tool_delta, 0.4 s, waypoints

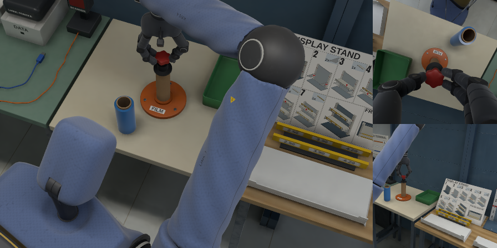R -40 1220 1012, 0 100 0, -100 0 8, 32, tips 0 -30 176, 15 24 177, -15 27 177. Camera 1445, 2 84 54, 100 -2 0

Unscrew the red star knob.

R498502499499500403485t500524492i500489497m500485495
